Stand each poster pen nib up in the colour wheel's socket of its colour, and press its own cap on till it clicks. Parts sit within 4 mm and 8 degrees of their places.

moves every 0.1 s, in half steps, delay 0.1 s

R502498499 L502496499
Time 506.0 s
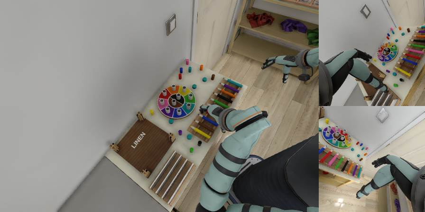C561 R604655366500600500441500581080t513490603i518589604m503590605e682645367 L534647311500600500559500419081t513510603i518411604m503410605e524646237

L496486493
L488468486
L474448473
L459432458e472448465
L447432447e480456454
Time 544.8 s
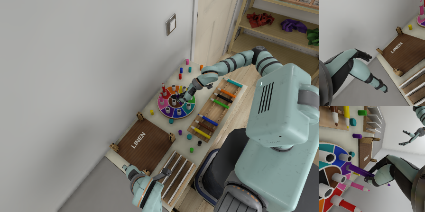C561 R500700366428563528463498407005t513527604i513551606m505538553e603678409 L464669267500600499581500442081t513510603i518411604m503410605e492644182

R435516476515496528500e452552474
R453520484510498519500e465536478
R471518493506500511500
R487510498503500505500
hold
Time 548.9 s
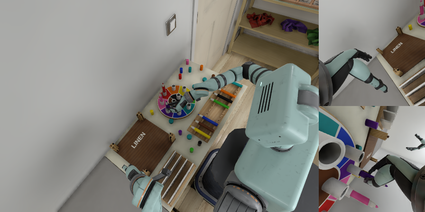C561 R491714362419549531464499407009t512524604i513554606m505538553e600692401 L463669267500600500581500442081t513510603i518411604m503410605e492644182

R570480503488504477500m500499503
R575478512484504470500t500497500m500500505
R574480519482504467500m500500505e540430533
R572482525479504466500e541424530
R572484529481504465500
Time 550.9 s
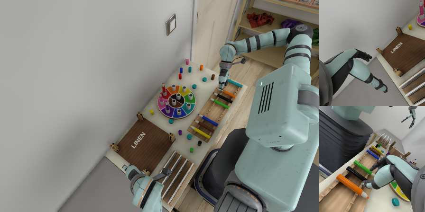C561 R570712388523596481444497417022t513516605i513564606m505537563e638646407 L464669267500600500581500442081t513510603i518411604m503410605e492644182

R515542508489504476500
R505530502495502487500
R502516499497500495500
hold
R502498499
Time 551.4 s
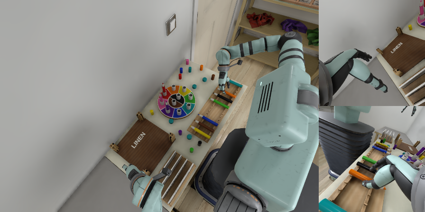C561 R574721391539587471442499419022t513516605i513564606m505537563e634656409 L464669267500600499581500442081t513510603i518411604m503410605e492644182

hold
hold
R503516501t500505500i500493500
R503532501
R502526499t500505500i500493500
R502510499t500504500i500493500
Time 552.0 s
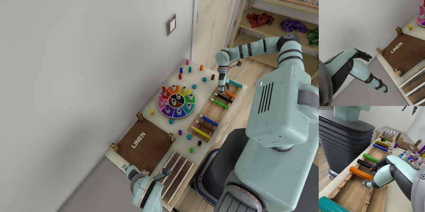C561 R574725391539587471442500419016t513519605i513559606m505537563e633659409 L464669267500600499581500442081t513510603i518411604m503410605e492644182

Rt500504500i500493500
Rt500504500i501492500
Rt500505500i500497499
Rt500505500
Rt500505500
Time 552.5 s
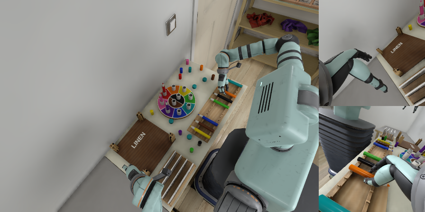C561 R574727391539587471442500419007t513525605i513552607m505537563e633660409 L464669267500600500581500442081t513510603i518411604m503410605e492644182

Rt500503499i501493499
R502496499t500507498i502488497m500500498
R502490499t501511496i503483495m500500497
R500476500503500501500t501512496i503483494
R497460499505498504500m500500497
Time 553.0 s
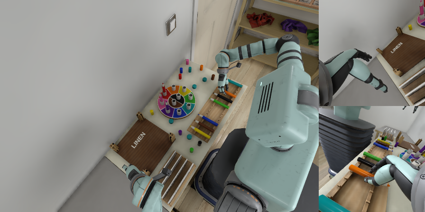C561 R574726391539587472442500419005t513526605i513550606m505537561e633658409 L464669267500600499581500442081t513510603i518411604m503410605e492644182

R490440498507498512500t501514496i502486495
R482424501510498519500m500500497
R471418502514496526500
R462418502515494533500
R454420504516494534500t502514495m500500498
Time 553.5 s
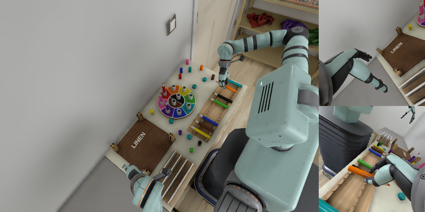C561 R568708392524596482444498417005t512526605i514549606m505537557e637645408 L464669267500600499581500442081t513510603i518411604m503410605e492644182

R449424507518496533500
R445430507518496533500
R439436505516496534500t502513496m500500498
R433444506516496534500
R430450508518494533500
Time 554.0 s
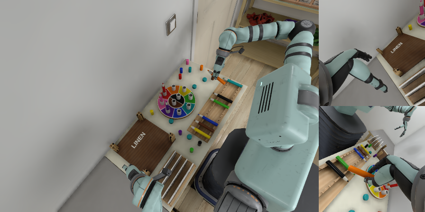C561 R551689394492600499449495414005t513526604i514550606m506537555e635641408 L464669267500600499581500442081t513510603i518411604m503410605e492644182

R426456510518494533500
R423462512518496533500
R420472511518496533500
R419482510519496535500
R417492510519496535500
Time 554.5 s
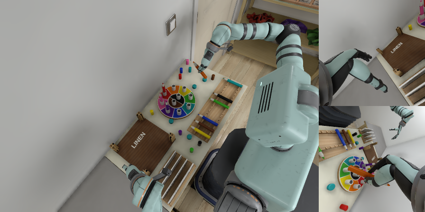C561 R528679398461591514456495411005t513526604i514550606m506537554e624650412 L464669267500600499581500442081t513510603i518411604m503410605e492644182

R415502511518496533500
R418516512519496535500
R423532512519494535500
R435554510518496533500
R449570507518496533500
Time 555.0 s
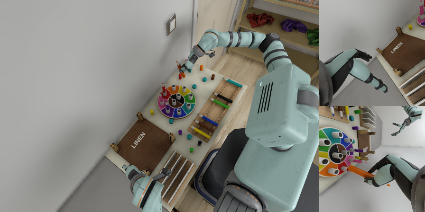C561 R506681401436573524461497408005t513526604i514550606m506537554e613661413 L464669267500600499581500442081t513510603i518411604m503410605e492644182

R470580503517496532500
R488582502515498528500
R496566502510498519500
R502546499506498508500
R503522496504500503500
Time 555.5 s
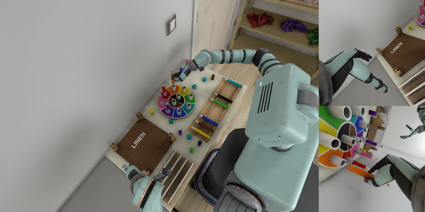C561 R497701403419550530465499406005t513526604i514550606m506537554e612679408 L464669267500600500581500442081t513510603i518411604m503410605e492644182

hold
hold
hold
R503498501
hold
Rt503513496i502487495m500501499
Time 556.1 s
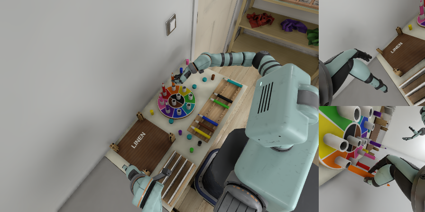C561 R497704403418549531465500406005t513526604i514550606m506537554e613681407 L464669267500600500581500442081t513510603i518411604m503410605e492644182

hold
R501496497498500501500
R503500496495500503500
R505502497492500502500
R504504498
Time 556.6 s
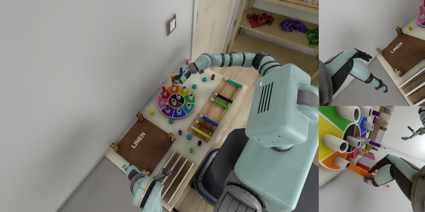C561 R497704402418549530465498406006t515525604i514549606m506538553e613682407 L464669267500600500581500442081t513510603i518411604m503410605e492644182

R502508499
R502508499
R502508499
R502508499
R502508499
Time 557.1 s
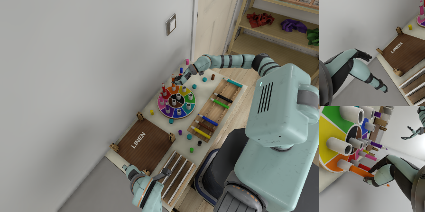C561 R498707402418549529465496407006t514525604i514549606m506538553e613685406 L464669267500600500581500442081t513510603i518411604m503410605e492644182

R502508499
R502508499
R502508499
R504508498
R504508498
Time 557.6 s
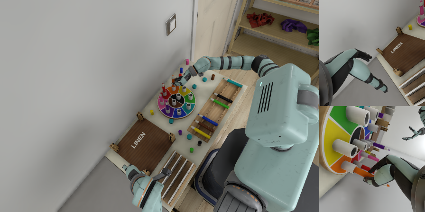C561 R497710402418549529465496407006t514525604i514549606m506538553e613686405 L464669267500600500581500442081t513510603i518411604m503410605e492644182

R502508499
R502506499
R502506499
R502508499
R502508499
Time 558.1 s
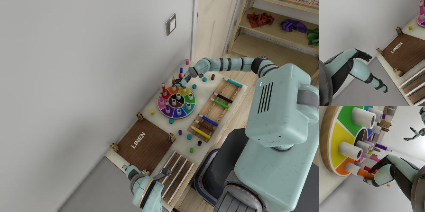C561 R498714402418549529465496407006t514525604i514549606m506538553e613688404 L464669267500600500581500442081t513510603i518411604m503410605e492644182

R502504499
R502500499
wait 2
Rt501510497i501491497
R502496499t500503499i500497499
Rt500499500i500501500
Rt500499500i500501500
R509494495t500498500i500502500
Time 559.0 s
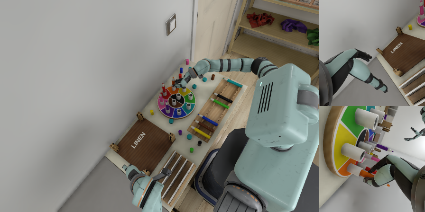C561 R498715402418549529465496407008t514524605i514551606m506538553e613689404 L464669267500600499581500442081t513510603i518411604m503410605e492644182

R517492489t501498500i500502500
R524492481499500498500t500494500i500508500m500500502
R529492473497500495500t499490500i499511499m500499503
R531492465492502486500t499493500m500500505
R532492458488502477500t499497500m500500505
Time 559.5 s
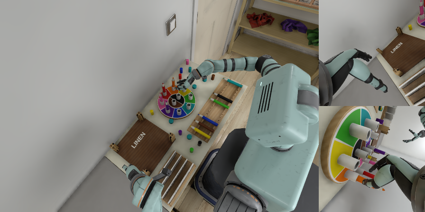C561 R504713396421554528464496407021t513516605i513561605m506538556e618684405 L464669267500600500581500442081t513510603i518411604m503410605e492644182

R532490453485504472500m500500505
R531490452483504468500m500499504
R531492452482504467500
R530492450481504465500m500499502
R527492449481504465500
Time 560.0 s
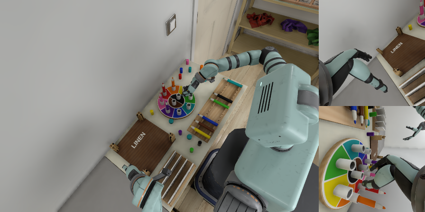C561 R512713384440576522459494409022t513515605i513563605m506537562e619676409 L464669267500600499581500442081t513510603i518411604m503410605e492644182

R527494449482502467500
R527494449482502467500
R525496450482504467500
R525498450482504467500
R525498450482504467500
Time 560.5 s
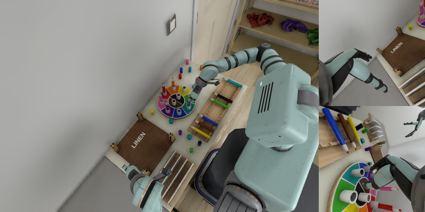C561 R520713370468594509453493412022t513515605i513563605m506536562e613672411 L464669267500600499581500442081t513510603i518411604m503410605e492644182

R525498450482504467500
R524500448482504467500
R524504448482504467500
R523504449482504467500
R524506451481504465500
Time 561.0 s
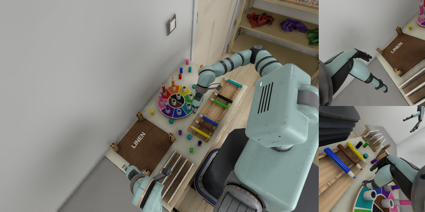C561 R528714355501600494447495415022t513515605i513563605m506536562e605674410 L464669267500600499581500442081t513510603i518411604m503410605e492644182

R524508451482504467500
R522512452482504467500
R521514455483504468500
R518516461483504473500
R514520472488504477500
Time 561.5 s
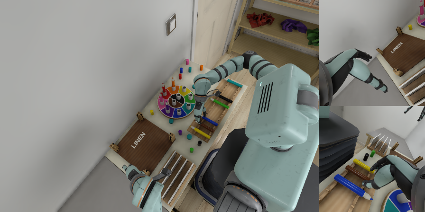C561 R535717342531592477443499418022t513515605i513563605m506536562e597679408 L463669267500600500581500442081t513510603i518411604m503410605e492644182

R511518483492502486500
R504514491497500495500
R503508496499500498500
hold
hold
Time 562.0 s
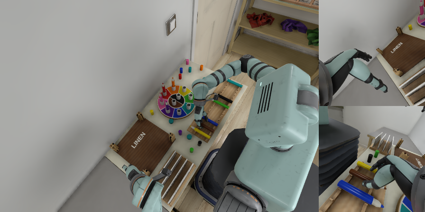C561 R536722338540587472442500419022t513515605i513563605m506536562e595684405 L464669267500600500581500442081t513510603i518411604m503410605e492644182

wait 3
R503516501t500503500i500498500
R504532503t500505500i500496500
R503524501t500505500
R500510500t500505500i500496500
Rt500504500i500496500
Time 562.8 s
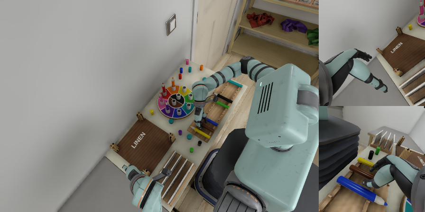C561 R537727338540587472442500419016t513519605i513560605m506536562e596686404 L464669267500600500581500442081t513510603i518411604m503410605e492644182

Rt500504500i500496500
Rt500504500i500496500
Rt500504500i500496500
Rt500505500i500496500
Rt500505500i500496500
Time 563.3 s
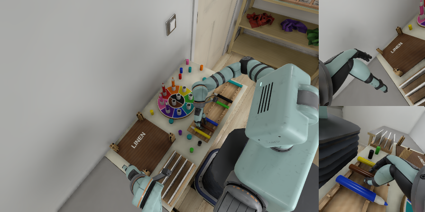C561 R536727338540587472442500419007t513526605i513554605m506536562e596686404 L464669267500600500581500442081t513510603i518411604m503410605e492644182

R503496501t500501500i500499500
R503492501t500505498i501495498m500500499
R502486499t500510497i501490497m500500497
R500482500502500504500t501513495i502488496
R497476504506498511500t501512496m500500497
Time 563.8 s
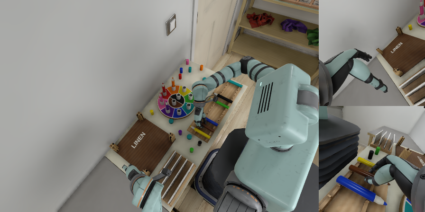C561 R536725339539588472441500419004t513528604i513553605m506536561e596685405 L464669267500600500581500442081t513510603i518411604m503410605e492644182

R493468508510496519500t501512496i502488496m500500497
R488464516514496526500
R484462520516496530500m500500497
R479464525516496534500
R476466527518494533500
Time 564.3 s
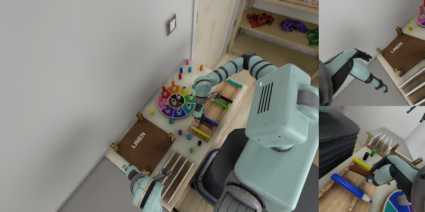C561 R532717343519597484445497417004t513528604i513552605m506537557e598678408 L464669267500600500581500442081t513510603i518411604m503410605e492644182

R472470529518494533500m500500498
R470472529518494533500
R471474531518496533500e511478508
R471476531518496533500m500501498
R471478531518494533500
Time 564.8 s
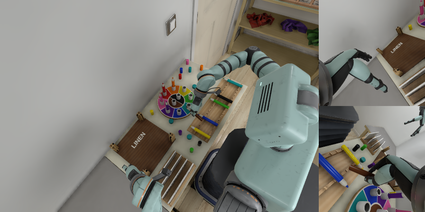C561 R522710352487599502450495413004t513528604i513552605m506537554e600673410 L463669267500600500581500442081t513510603i518411604m503410605e492644182

R471480531518496533500
R470482532518496533500
R470484532518494533500
R470486532518496533500
R471486534518496533500
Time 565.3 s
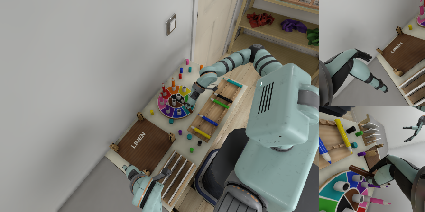C561 R513706360459590515456495410004t513528604i513552605m506538553e603672411 L464669267500600500581500442081t513510603i518411604m503410605e492644182

R469488535518496533500
R468490533518496533500
R470492532519496535500e510510497
R471494531519494535500e512512496
R476500527517494532500e510520493
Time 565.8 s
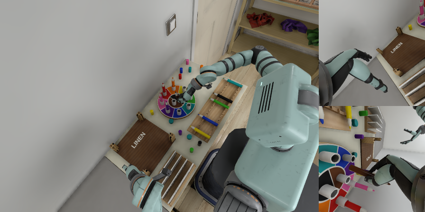C561 R502702371430566527462497408004t513528604i513552605m506538553e607675410 L464669267500600500581500442081t513510603i518411604m503410605e492644182

R482502521515496528500e509524491
R488506516510498519500e505520493
R493508508506500511500e500512496
hold
hold
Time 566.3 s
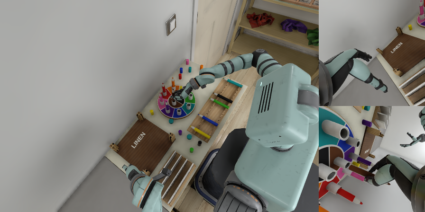C561 R497704376418549531465500406004t513528604i513552605m506538553e609679408 L464669267500600500581500442081t513510603i518411604m503410605e492644182

hold
hold
hold
R503498501499500498500
R503500501494500494500
R503502501494500492500
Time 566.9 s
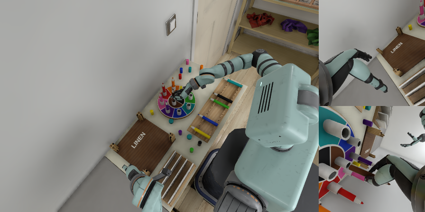C561 R497704376419551530465499406004t513528604i513552605m506538553e609678409 L464669267500600500581500442081t513510603i518411604m503410605e492644182

R503506501
R504508498
R504508498
R502508499
R502508499
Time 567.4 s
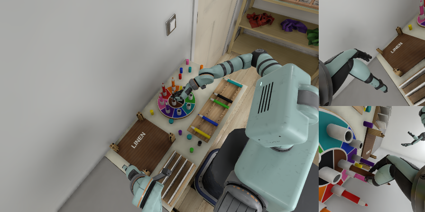C561 R498707376420553529465498406004t513528604i513552605m506538553e608679408 L464669267500600500581500442081t513510603i518411604m503410605e492644182

R502508499
R502508499
R502508499
R502508499
R502508499
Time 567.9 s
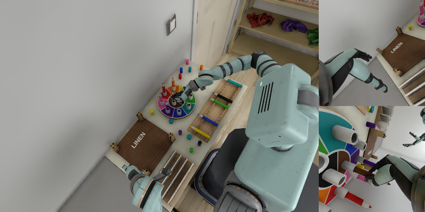C561 R497710376420553529465498406004t513528604i513552605m506538553e609681408 L464669267500600500581500442081t513510603i518411604m503410605e492644182

R502508499
R502508499
R504508500
R504508500
R502508499
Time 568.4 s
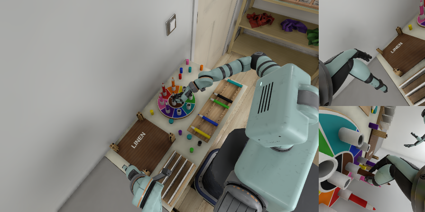C561 R498713376420553529465498406004t513528604i513552605m506538553e609682407 L464669267500600500581500442081t513510603i518411604m503410605e492644182

R502506499
R502502499
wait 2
Rt502511497i502489497
R502496499t501505499i501495499
Rt500499500i500501500
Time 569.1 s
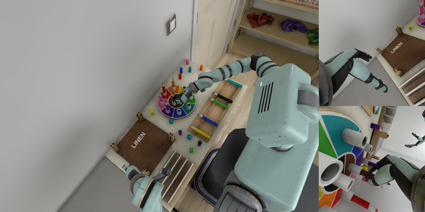C561 R498715376420553529465498406004t513528604i513552605m506538553e609683407 L464669267500600500581500442081t513510603i518411604m503410605e492644182

R504494498
R512494496t500498500i500501500
R521492493t500498500i500502500e515492503
R534488491496500497500t500496500i500504500
R544486490494502492500t500490500i500509500m500499504
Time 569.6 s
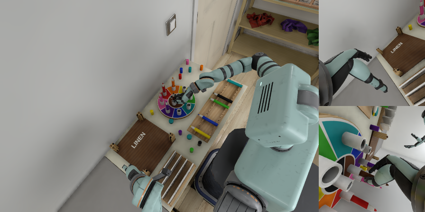C561 R501713375421553529465498407008t513525605i513555605m506538553e612682407 L463669267500600500581500442081t513510603i518411604m503410605e492644182

R554482491490502481500i500507500m500498506
R561480495485504472500m500499507
R561480499483504468500m499500505
R561480504482504467500m499501504
R563480507481504465500e525434512
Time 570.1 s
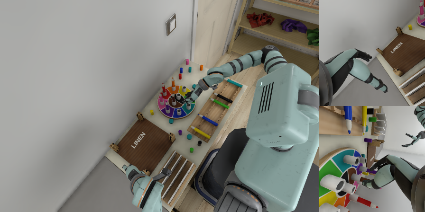C561 R515710374433570525461495408020t513516605i513563605m506536560e620673410 L464669267500600500581500442081t513510603i518411604m503410605e492644182

R562482510481504465500
R563486512482504467500
R563488512482504467500
R563490512481504465500
R561492513481506465500
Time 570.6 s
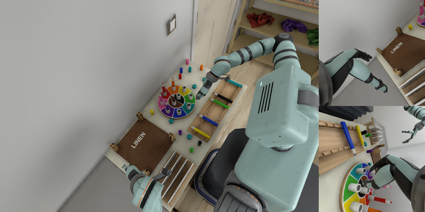C561 R535707377464592512455494411021t513516604i513563605m505537562e629655411 L464669267500600500581500442081t513510603i518411604m503410605e492644182

R561496513481506465500
R561496513482504467500
R563498512482504467500
R564504513482504467500
R561510513482504467500
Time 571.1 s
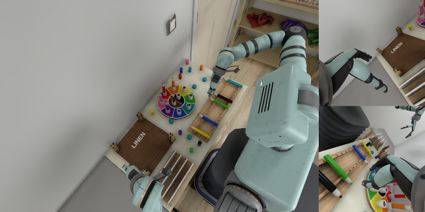C561 R551707379492600498449494414021t513516604i513563605m505537562e634648409 L464669267500600500581500442081t513510603i518411604m503410605e492644182

R559514512481504465500
R550524509483504464500
R539534509484504466500
R524540507485506467500
R513542502486504469500
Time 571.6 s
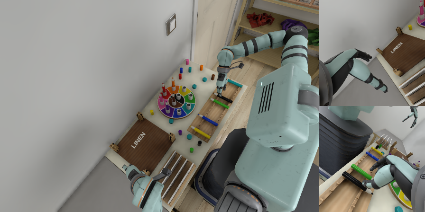C561 R567715382527594479443498418021t513516604i513563605m505537562e634652409 L464669267500600500581500442081t513510603i518411604m503410605e492644182

R504534500489502479500
R502522499494502489500
R504510498
R502502499
R502498499
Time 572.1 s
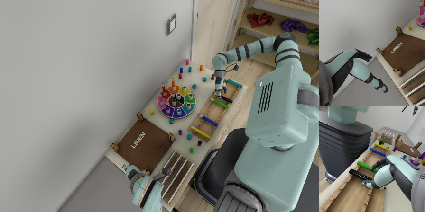C561 R568722382539587471442500419021t513516604i513563605m505537562e630658410 L464669267500600499581500442081t513510603i518411604m503410605e492644182

hold
hold
R500516500t500503500i500498500
R501532502t500505500i500496500
R501526502i500496500
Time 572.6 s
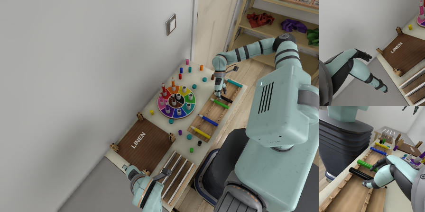C561 R568726382539587471442500419018t513518605i513562605m505537562e629660410 L464669267500600500581500442081t513510603i518411604m503410605e492644182

R500510500t499505500i499495500
Rt499504500i499495500
Rt500504500i500495500
Rt500504500i500495500
R502498499t500504500i500495500
